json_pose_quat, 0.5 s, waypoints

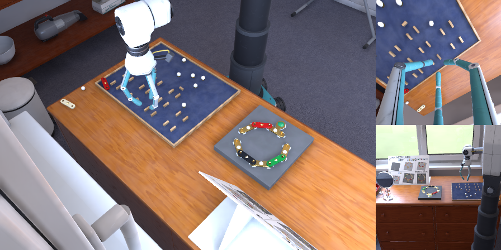R 284 -569 70, -1 0 -100, 67 -74 -1, 34, tips 0 -23 199, 20 11 199, -20 12 199. Base. Camera 998 -736 837, -58 24 -78, 42 91 -3
{"arm": {"position": [0.284, -0.569, 0.070], "rotation": [0.004, -0.934, -0.358, 0.006], "gripper": 0.034, "thumb": [0.000, -0.023, 0.199], "index": [0.020, 0.011, 0.199], "middle": [-0.020, 0.012, 0.199]}, "base": [0.000, 0.000, 0.000]}

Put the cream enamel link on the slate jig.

{"arm": {"position": [0.155, -0.740, 0.069], "rotation": [-0.006, -0.957, -0.289, 0.002], "index": [0.020, 0.012, 0.199], "middle": [-0.021, 0.011, 0.199]}}
